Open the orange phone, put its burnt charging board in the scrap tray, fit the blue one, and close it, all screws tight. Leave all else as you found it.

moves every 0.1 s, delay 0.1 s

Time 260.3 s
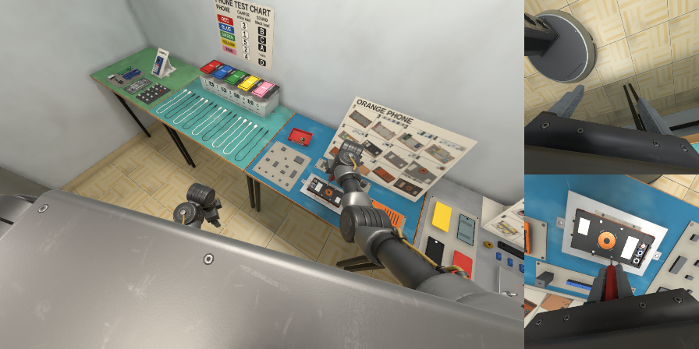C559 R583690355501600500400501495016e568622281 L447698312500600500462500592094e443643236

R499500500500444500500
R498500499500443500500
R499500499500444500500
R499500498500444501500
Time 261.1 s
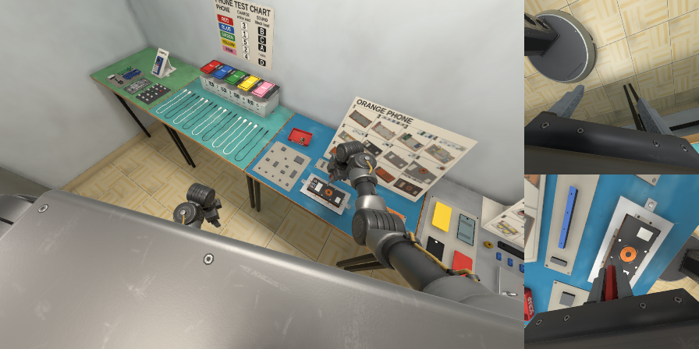C559 R582690354501600500514500401016e576623279 L447698312500600500462500592094e443643236

R501500499500444501500
R501500499500444500500
R501500499500443500500
R501500499500446500500e513487510
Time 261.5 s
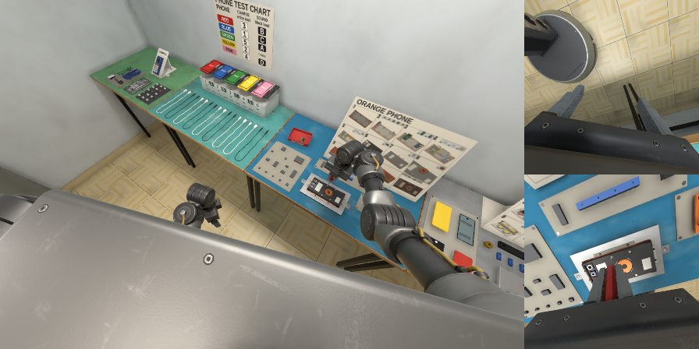C559 R583690354501600500582500443016e582620281 L447698312500600500462500592094e443643236

R501501499500461501500
R501502499499478501500
R500503500500490500500
R499504500
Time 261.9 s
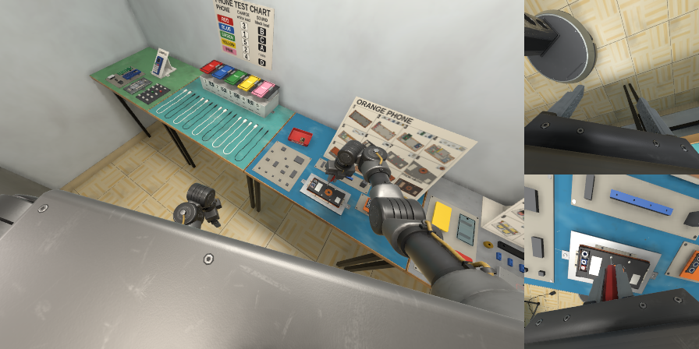C559 R583690353500600500599500489016e586615285 L447698312500600500462500592094e443643236

hold
R500504500
hold
hold
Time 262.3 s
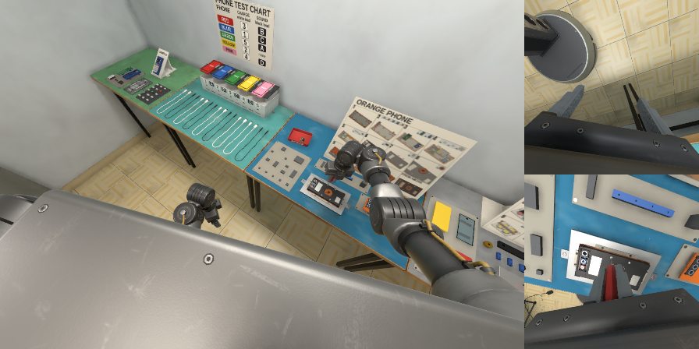C559 R583691354500600500600500491016e586615285 L447698313500600500462500592094e443643236

R499503501500523500500
R499503501500546500500
R499503501501556500500e485518486
R499503501501557501500
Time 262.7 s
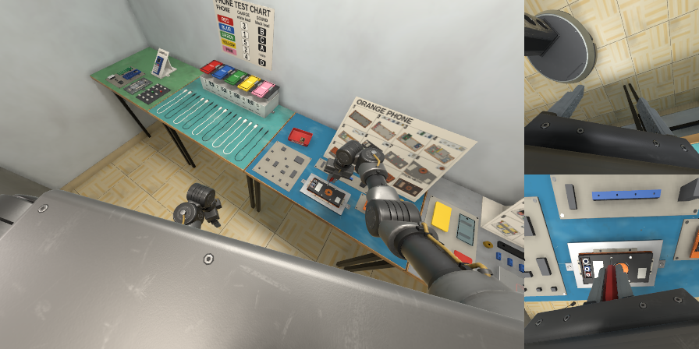C559 R583691354501600500587499452016e584617284 L447698313500600500462500592094e443643236

R499503501501557501500
R499503502500557501500
R500503502500557501500
R500503501500557500500
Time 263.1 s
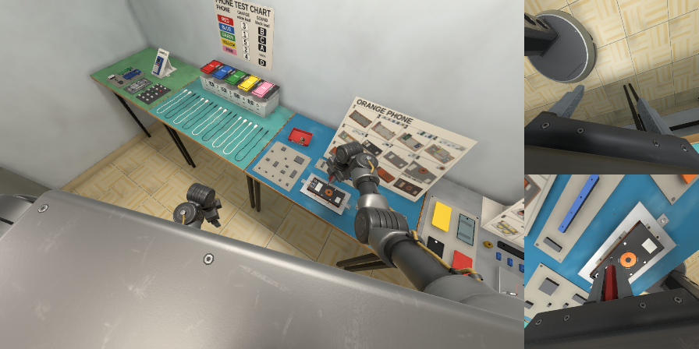C559 R582691354500600500525500403016e578622280 L447698313500600500462500592094e443643236

R500503501500557500500
R501503501500557501500
R501503501500557501500
R501503501500557501500
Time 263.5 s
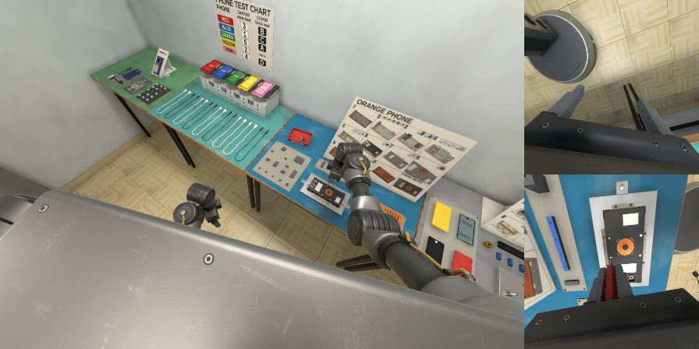C559 R583691355500600500447500415016e574623279 L447698313500600500462500592094e444643236

R501503500500557500500
R501503500500557500500
R501503500500557500500e487493509
R501503500500558501500
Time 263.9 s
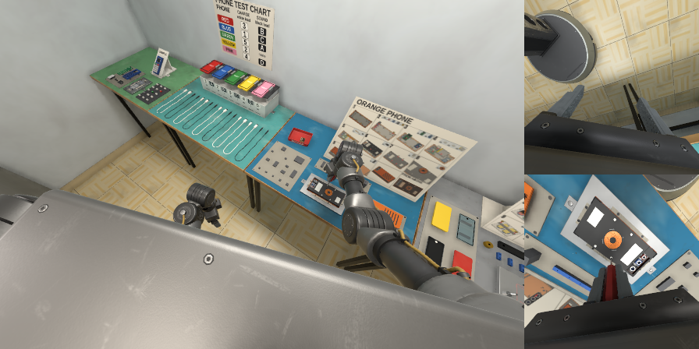C559 R583691355500600500402500481016e570623280 L447698313500600500462500592094e443643236

R501503499500557501500
R501503499500557501500
R501503499500557501500
R501503499500558500500
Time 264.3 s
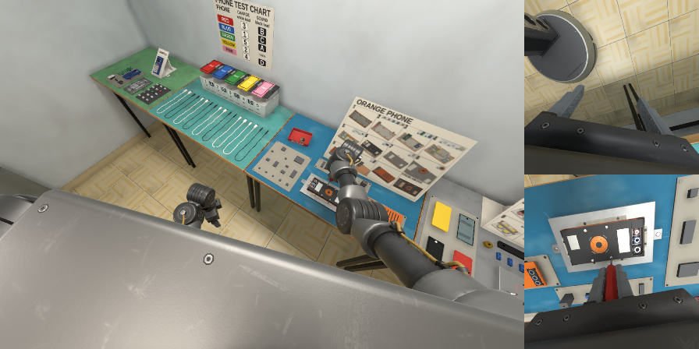C559 R584691355500600500419500558016e565618285 L447698313500600500462500592094e443643236

R501503498500557500500
R500503498501556500500
R500503498501557501500
R500503498500557501500
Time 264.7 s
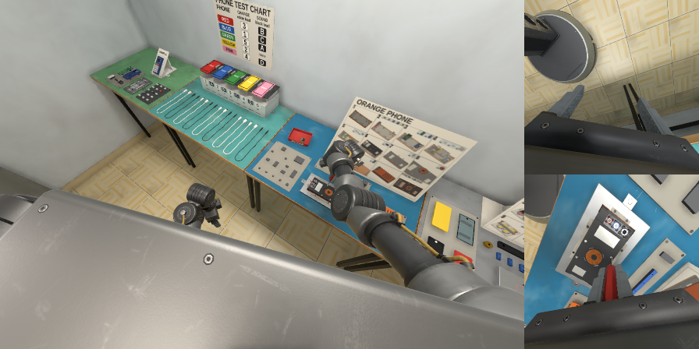C559 R584691355501600500486500599016e562612291 L447698313500600500462500592094e444643236

R500503498500557501500
R499503499500557500500
R499503499500558500500
R499503499500557500500
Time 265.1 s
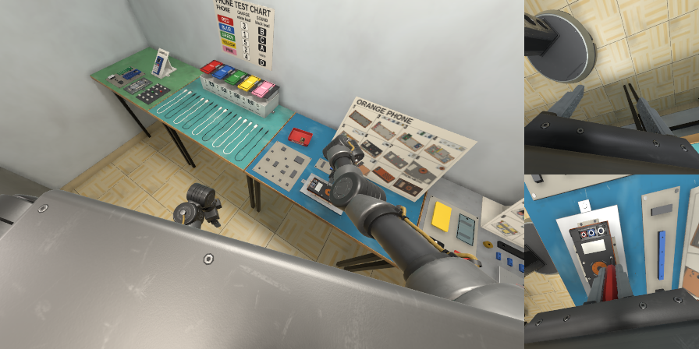C559 R584691354500600500563500578016e560607296 L447698313500600500462500592094e444643236

R499503499501556500500
R499503499501555500500
R499503499500544501500
R499503500500531501500
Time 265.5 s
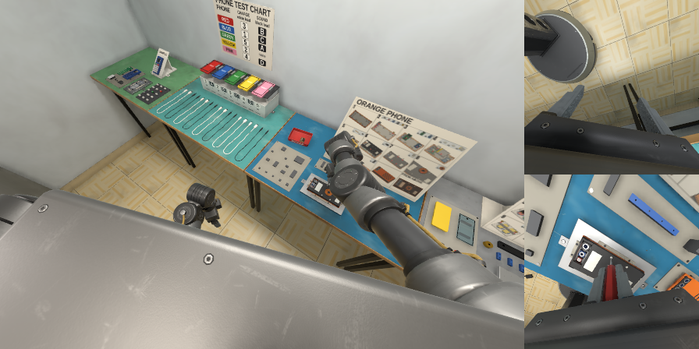C559 R583691354500600500599500510016e560603299 L447698313500600500462500592094e444643236

R499503500500522500500
R500503500500515500500
R500503500500511500500
R500503500500509500500
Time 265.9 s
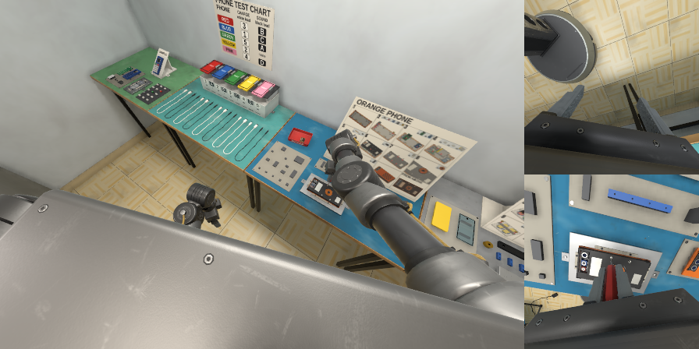C559 R583691354500600500598500482016e560601300 L447698313500600500462500592094e443643236

R500503500500508500500
R501500500500500500500
hold
hold
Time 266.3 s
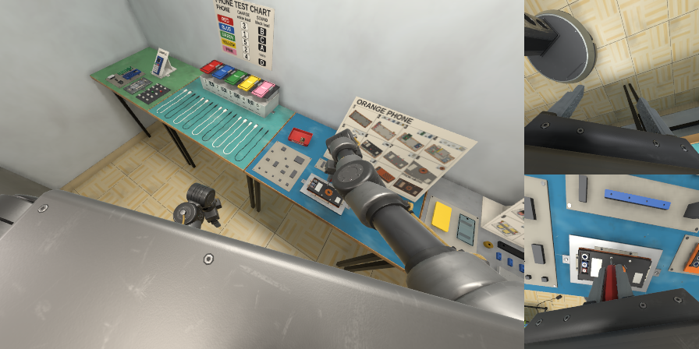C559 R583691353500600500598500480016e560600300 L447698312500600500462500592094e443643236

R500500500
hold
R500501500
R500502500500501500500
R501503499500503500500
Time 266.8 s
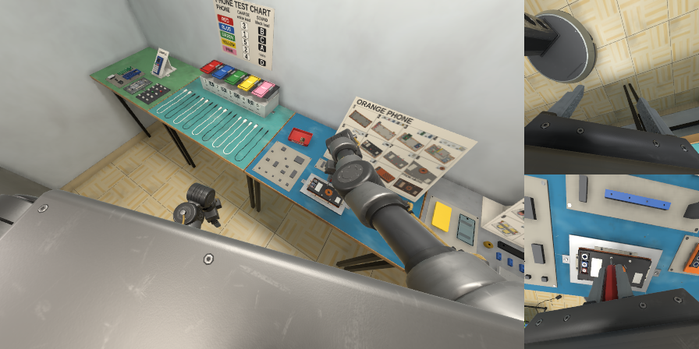C559 R583691354500600500598500479016e560600300 L447698313500600500462500592094e443643236

hold
hold
R500499500500498500500
R500495500500492500500
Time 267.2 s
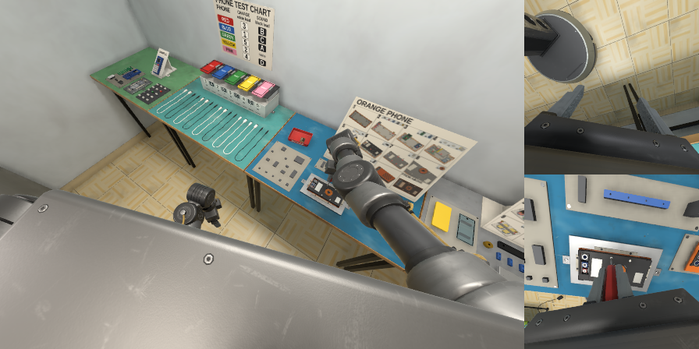C559 R583691354500600500597500478016e561600300 L447698313500600500462500592094e444643236

R501493500500474499500
R502494500500455499500
R501497499500445500500
R503499500500444501500
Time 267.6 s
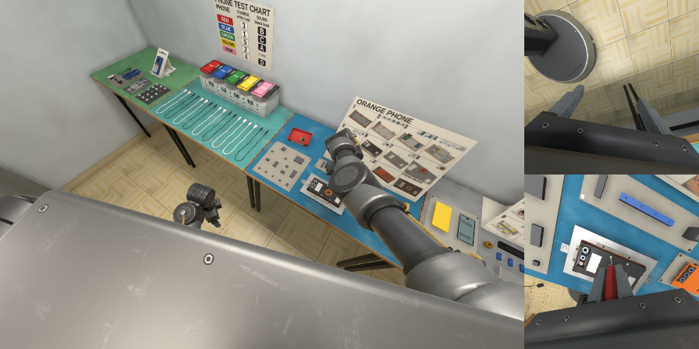C559 R583689353501600500599499514016e559602299 L447698312500600500462500592094e443643236

R504501500500443500500
R504500500500443500500
R504500499500443500500e503514490
R504500498500444500500e505515489
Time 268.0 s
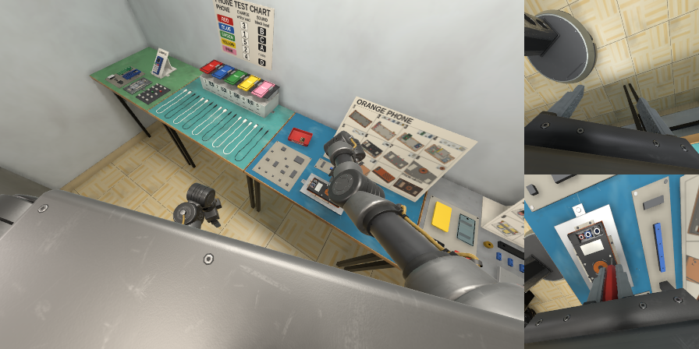C559 R584689353500600500557500582016e559606296 L447698312500600500462500592094e443643236

R503500498500444500500e505515488
R504500499500444500500
R504500499500443500500
R504500498500443500500
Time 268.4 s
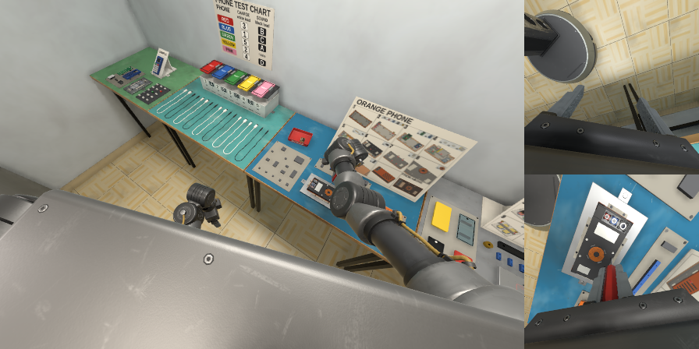C559 R586689353500600500478500598016e561612291 L447698312500600500462500592094e443643236

R504500498500443500500
R504500497500444500500
R504500497500444500500
R503500496500444500500
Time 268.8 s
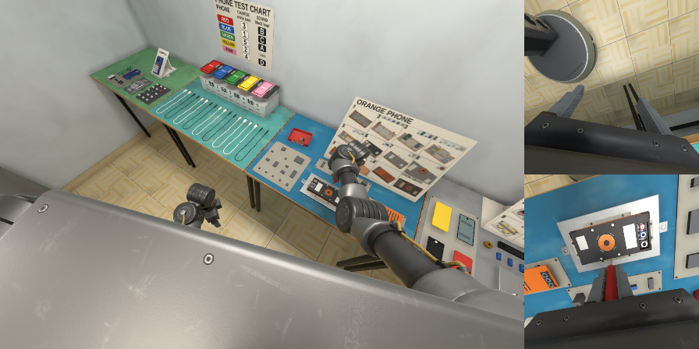C559 R588689352501600500413500549016e566619284 L447698312500600500462500592094e443643236

R503500496500444500500
R503500496500443501500
R504500496500443501500
R504500496500443500500
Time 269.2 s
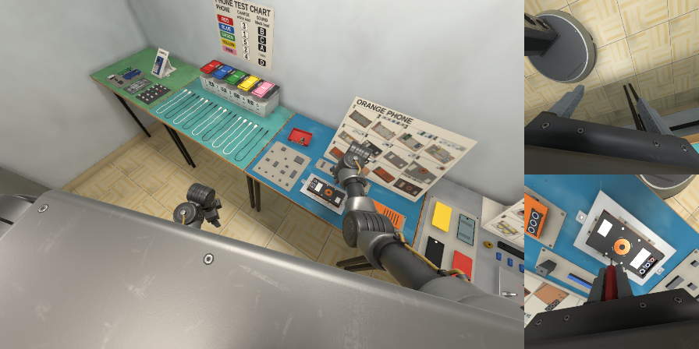C559 R589689351500600500405500469016e571625277 L447698312500600500462500592094e443643236

R503500496500444500500
R502500497500444500500
R502500496500444500500
R502500496500443500500
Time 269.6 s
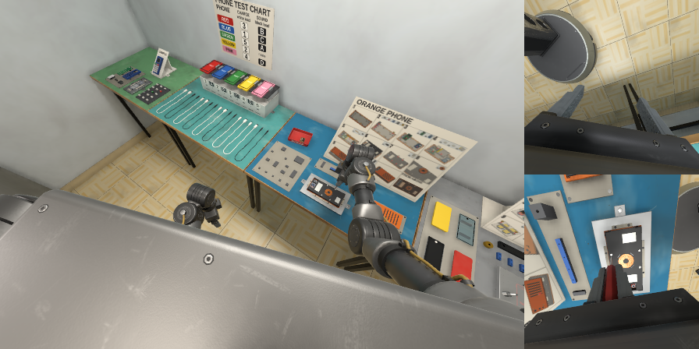C559 R591689349501600500459500409016e575627273 L447698312500600500462500592094e443643236

R503500497500443501500
R502500498500444501500
R502500498500444500500
R501500498500444500500e508497503
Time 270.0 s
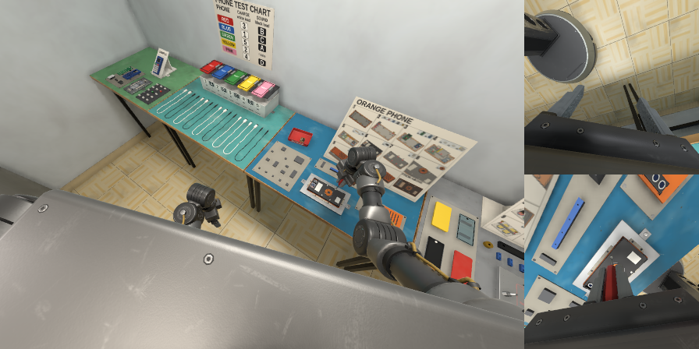C559 R591689348500600500540500408016e578627272 L447698312500600500462500592094e443643236

R501500499500444500500
R501501500500446500500
R501502500499461501500
R501502500499477501500
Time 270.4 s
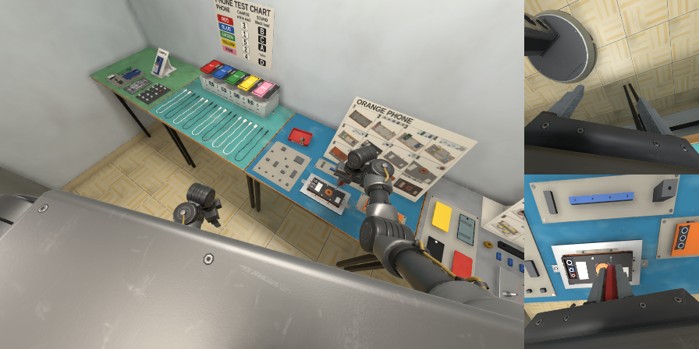C559 R592689347501600501594499466016e583625274 L447698312500600500462500592094e443643236

R500501499500490500500
R500499500
hold
hold
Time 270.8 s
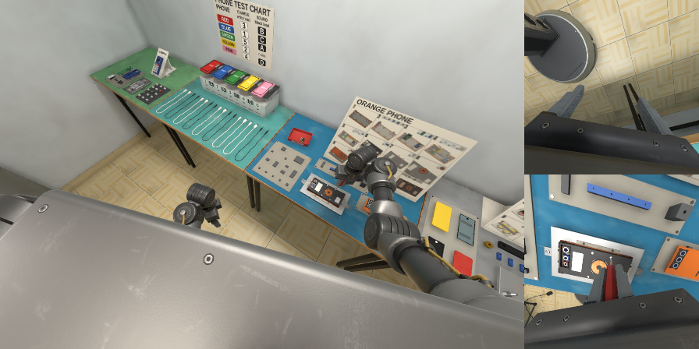C559 R592690347501600500599499487016e585624275 L447698312500600500462500592094e443643236

R499501500500501501500e497502498
R499502499
R499504499
R500504500
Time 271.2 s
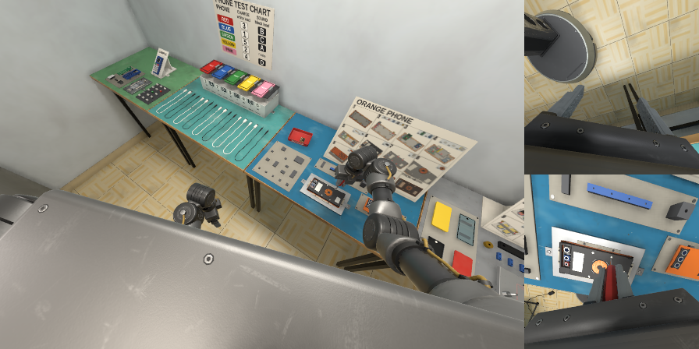C559 R592690347499600500599501486016e584624275 L447698312500600500462500592094e443643236

hold
hold
hold
R500502500500504500500
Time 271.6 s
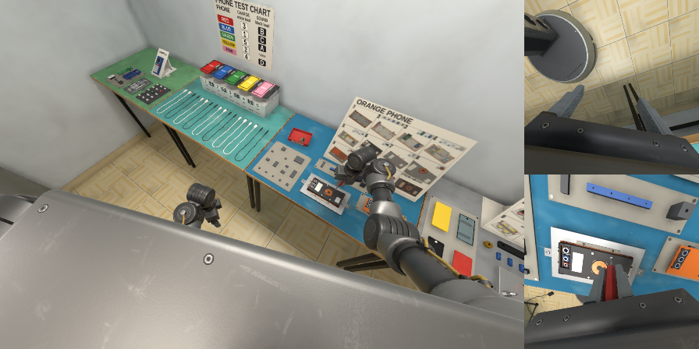C559 R592691347500600500599500486016e584624275 L447698313500600500462500592094e443643236

R499502500500522500500
R499502500500542500500
R499502501500553500500
R499502501500556501500
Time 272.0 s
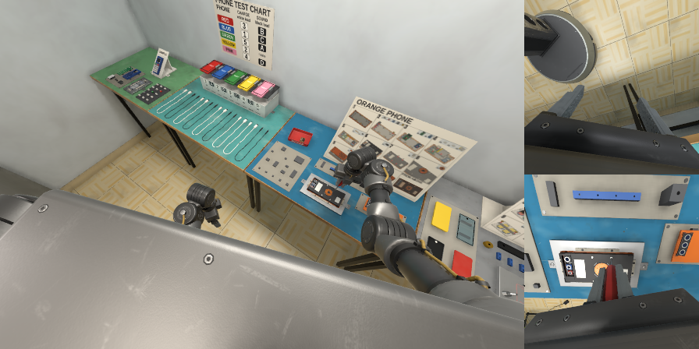C559 R592691347500600500590500457016e582626274 L447698313500600500462500592094e443643236

R499502501500556501500
R499502501500555500500
R500502501500556500500
R500502501500556500500
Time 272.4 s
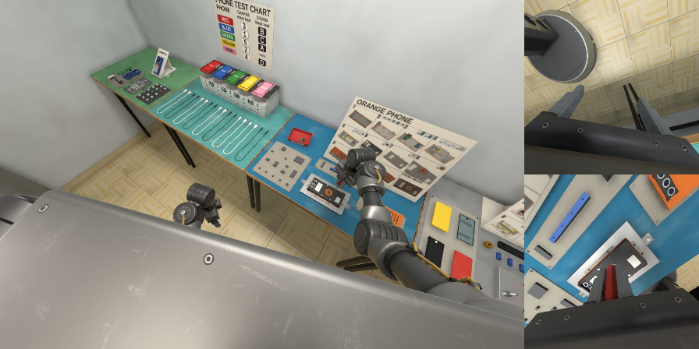C559 R591691348500600500532500405016e578627272 L447698313500600500462500592094e443643236

R500502501500556501500
R501502501500555501500
R501502501500555500500
R501502501500556500500e490495509
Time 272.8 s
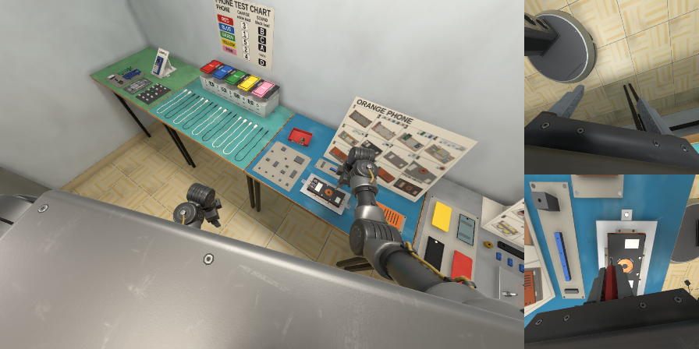C559 R592691348500600500455500411016e575628273 L447698313500600500462500592094e443643236

R501502501500556500500
R501502501500556500500
R502502500500556501500
R502502500500555501500
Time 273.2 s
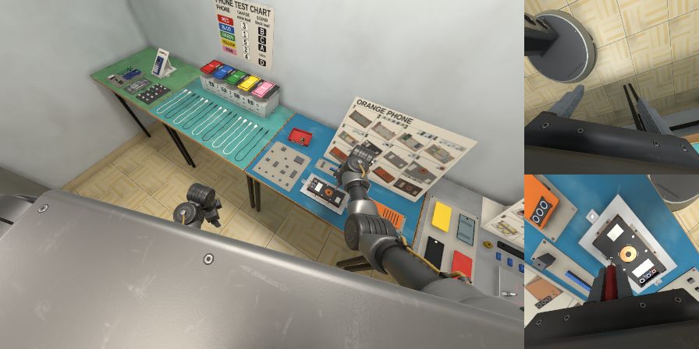C559 R592691349501600500404501471016e571625277 L447698313500600500462500592094e443643236

R501502499500556500500
R501502499500555500500
R501502499500555500500
R501502499500555500500
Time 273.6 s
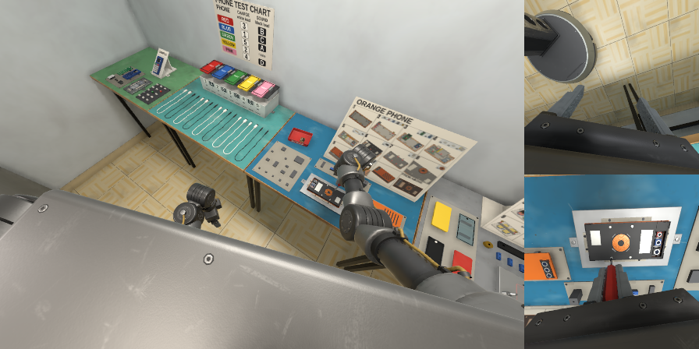C559 R593691349500600500413500549016e568621282 L447698313500600500462500592094e443643236

R501503498500556500500
R501503498500555501500
R501503498500555501500
R500503498500556500500
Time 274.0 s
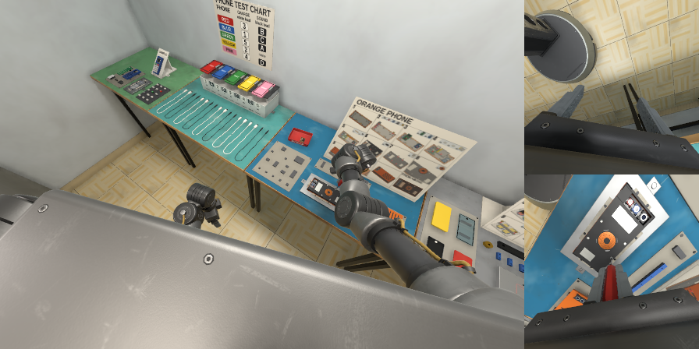C559 R593691348500600500474500596016e565615288 L447698313500600500462500592094e444643236

R500503498500555500500
R500503498500555500500
R499503498500555501500
R499503499499556500500
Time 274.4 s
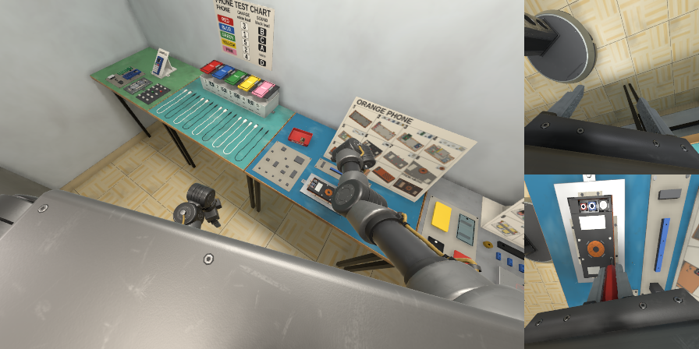C559 R593691348500600501551499586016e562610293 L447698313500600500462500592094e444643236

R499503499499555500500
R499503499500555501500
R499503499500555500500
R499502499500551500500
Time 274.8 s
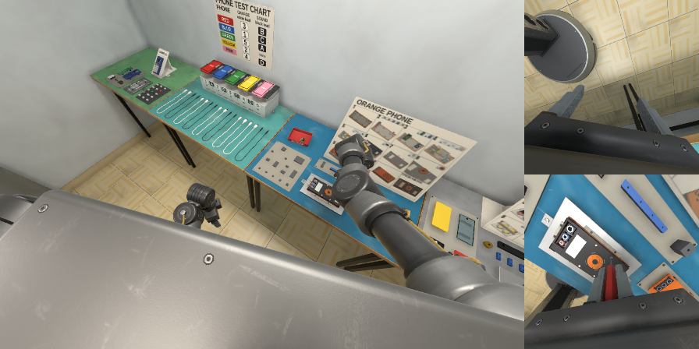C559 R593691347500600500597500523016e561606296 L447698313500600500462500592094e444643236

R499499499
R500496499500501501500
R501495500499473500500
R502496500500454500500
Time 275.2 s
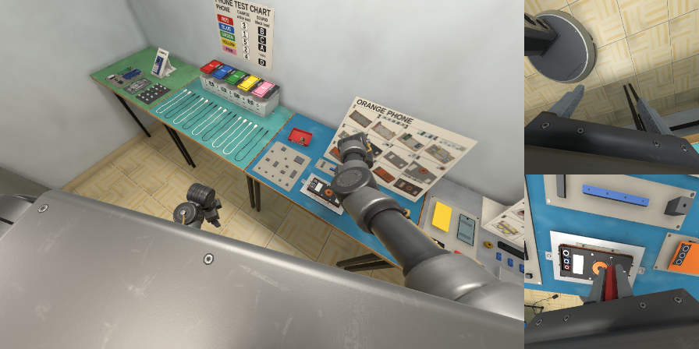C559 R592690347500600500598500483016e559604297 L447698312500600500462500592094e443643236

R501499500500446500500e503510493
R501500501500444500500
R501501501500443500500
R501500501500444501500
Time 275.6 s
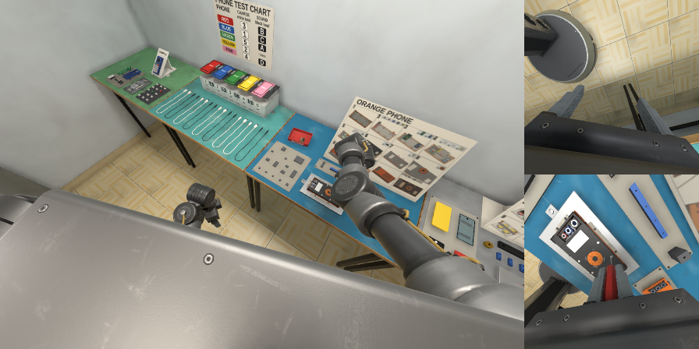C559 R593689347500600500585500553016e561607295 L447698313500600500462500592094e443643236

R501500500500444501500
R501499501500444500500
R500500502501444500500
R500500502500443501500e506515487
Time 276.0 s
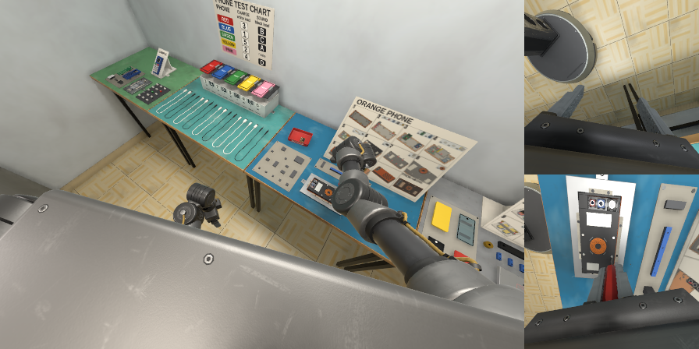C559 R593689348500600500518500598016e562611292 L447698312500600500462500592094e443643236

R500500501500443500500
R500500501500443500500
R499500501500444501500
R499501501500444501500
